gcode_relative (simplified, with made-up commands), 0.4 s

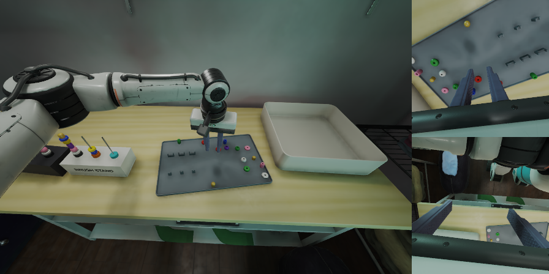R 201 -280 355, 0 0 -100, 0 100 0, 128. L 519 21 96, 15 -2 -99, 7 100 -1, 29. Base. Camera 152 9 505, 71 8 -70, 11 -99 0

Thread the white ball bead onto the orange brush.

T2 G91 G1 X12.8 Y-84.6 Z-30.0 A0.1 B-2.0 C-4.3 S29.5
